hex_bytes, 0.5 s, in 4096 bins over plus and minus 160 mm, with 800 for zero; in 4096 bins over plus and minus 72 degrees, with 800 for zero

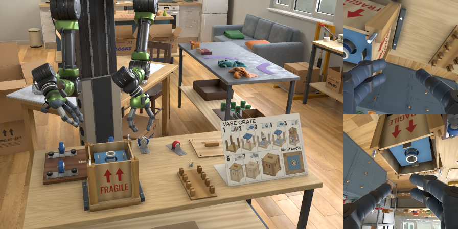R -366 598 1281, 63 77 -11, 5 10 99, 27, tips 0 -22 145, 12 21 147, -12 21 146. L -120 682 1409, 8 91 -40, 90 10 42, 42, tips 0 31 146, 12 -29 147, -12 -29 146. Base. Camera 952, 1 40 92, 100 -2 0

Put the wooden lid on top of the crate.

800800800800800800C9C8008008008008008008008008009C5E2A79B77D78D6A4A8E800800800800800800800800800800800800
